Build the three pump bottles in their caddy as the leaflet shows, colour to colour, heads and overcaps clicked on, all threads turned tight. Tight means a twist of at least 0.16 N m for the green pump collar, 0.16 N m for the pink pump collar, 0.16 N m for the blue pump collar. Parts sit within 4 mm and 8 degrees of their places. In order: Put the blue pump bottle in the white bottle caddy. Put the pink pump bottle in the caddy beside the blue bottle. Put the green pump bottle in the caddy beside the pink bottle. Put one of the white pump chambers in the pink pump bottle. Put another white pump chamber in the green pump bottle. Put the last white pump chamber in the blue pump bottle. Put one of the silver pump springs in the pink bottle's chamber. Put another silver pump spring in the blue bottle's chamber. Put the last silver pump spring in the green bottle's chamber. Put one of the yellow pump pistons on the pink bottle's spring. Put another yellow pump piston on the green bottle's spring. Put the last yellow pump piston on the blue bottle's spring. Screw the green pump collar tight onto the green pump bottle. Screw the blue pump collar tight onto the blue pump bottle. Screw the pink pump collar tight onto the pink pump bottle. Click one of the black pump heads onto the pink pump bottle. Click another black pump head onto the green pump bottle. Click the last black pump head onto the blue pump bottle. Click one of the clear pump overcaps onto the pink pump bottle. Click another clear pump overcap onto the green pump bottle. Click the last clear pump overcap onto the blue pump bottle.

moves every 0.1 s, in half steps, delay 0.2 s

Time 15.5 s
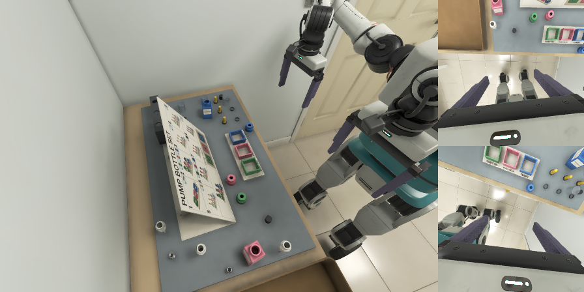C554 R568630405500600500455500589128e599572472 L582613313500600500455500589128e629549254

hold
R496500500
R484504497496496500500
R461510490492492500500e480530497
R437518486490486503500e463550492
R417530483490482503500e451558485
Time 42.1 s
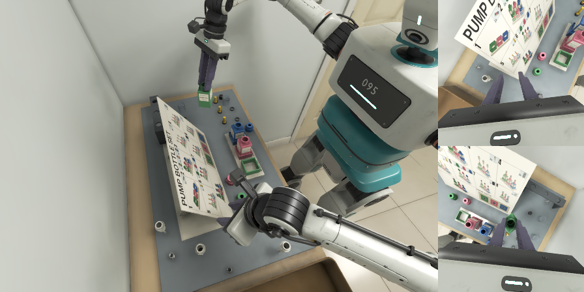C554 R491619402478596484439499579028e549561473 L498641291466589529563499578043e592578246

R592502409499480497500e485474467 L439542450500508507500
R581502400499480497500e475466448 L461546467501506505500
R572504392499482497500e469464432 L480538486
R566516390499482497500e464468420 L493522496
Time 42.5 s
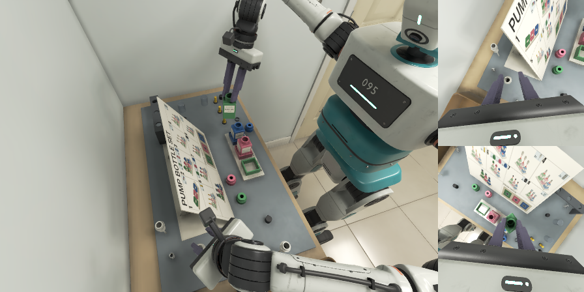C554 R511619383481597482428499569028e546555467 L485648279464587534568499573043e584586252

R559536393498480499500e462480416 L497508501499500502500
R552562405497480498500e461498421
R541588424497480498500e462516431
R526598448498482499500
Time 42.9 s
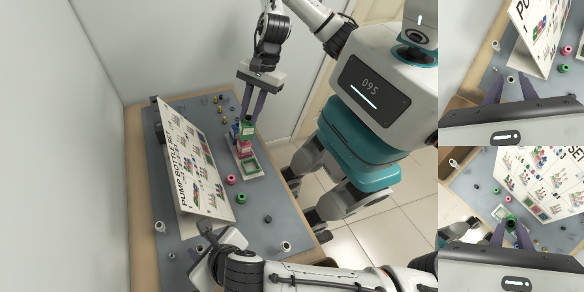C554 R525629359485597479418500557028e538550449 L484651278464587534568500573043e584588252

R515592472498486499500
R508574486498488499500 L500500500
R505550496
R501526498500496500500
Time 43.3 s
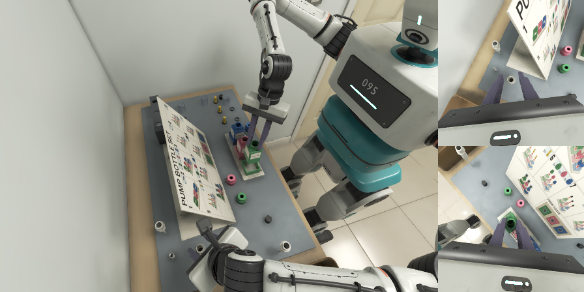C554 R528645354488597477412500548028e532557440 L484651278464587534568500573043e584588252

R500510500
hold
hold
hold
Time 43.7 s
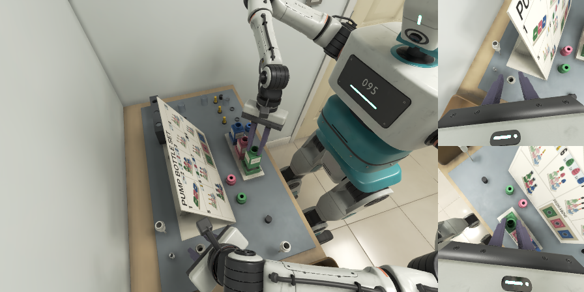C554 R529649353488597477412500547028e531559440 L484651278464587534568500573043e584588252

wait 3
R497502501 L496508500
R497508501 L494516499
R497520501e498504496 L496526500
R498530499e495508492 L498532499
R500536500e492514493 L500530500
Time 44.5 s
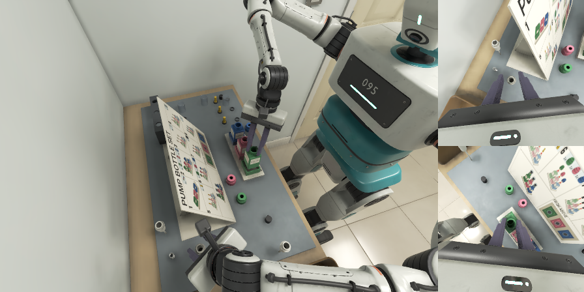C554 R528652354488597477412500547028e531560439 L483656278464587534568500573043e583589253

R500536500e492514493 L498522499
R500526500
R500516500
hold
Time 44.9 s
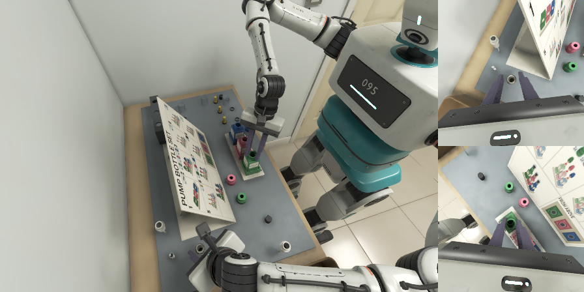C554 R528658354488597477412500547028e529563437 L483660278464587534568500573043e582592254

R500502500
hold
hold
R500500500
hold
hold
hold
R500500500500500500515 L500500500500500500473
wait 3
